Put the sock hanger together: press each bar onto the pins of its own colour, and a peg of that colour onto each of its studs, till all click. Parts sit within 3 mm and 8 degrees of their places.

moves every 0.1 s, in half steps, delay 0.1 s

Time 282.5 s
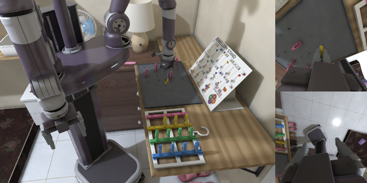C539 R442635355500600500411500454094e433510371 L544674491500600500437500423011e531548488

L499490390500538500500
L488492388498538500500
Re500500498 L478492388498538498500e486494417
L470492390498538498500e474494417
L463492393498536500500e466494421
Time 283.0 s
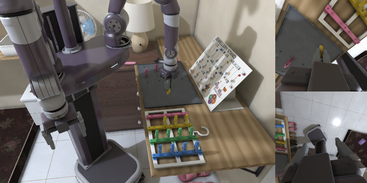C539 R442635355500600500411500454094e433510371 L541672463501600501414501448011e527546466

L453494395498534500500e467494423
L450494398498534500500e464496421
L450492398498534500500e461496424
L450494398498530502500e457498427
L450496398498528502500e456502431
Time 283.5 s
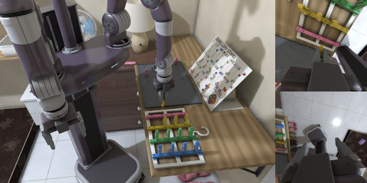C539 R442635355500600500411500454094e433510370 L531670440501600501404501473011e519545449

Re498500500 L450498400498526500500e454506440
L452502408498522500500
L462508428498514500500
L474512452498508502500
L490510478
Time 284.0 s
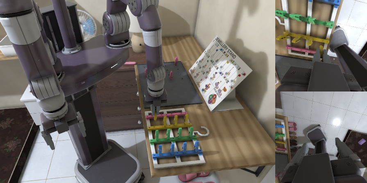C539 R441635354500600500411500454094e433510371 L520671418501600501400501491011e508547434

L497504494
hold
hold
hold
hold
hold
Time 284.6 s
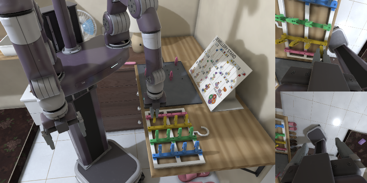C539 R441635354500600500411500454094e433510371 L519672416500600500400500491011e507548432

hold
hold
L499498504
hold
L499500504
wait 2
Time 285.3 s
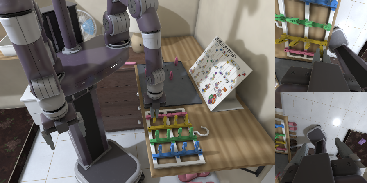C539 R441635354500600500411500454094e433510371 L519672416500600500400500491011e507548432

hold
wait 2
L498520502
L500540502
L500542502
L500530502
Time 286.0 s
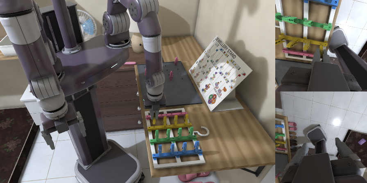C539 R441635355500600500411500454094e433510371 L519676416500600501400500491011e509552431

L498522502498500498500
L498518502
L498520502
L498524502
L498520502
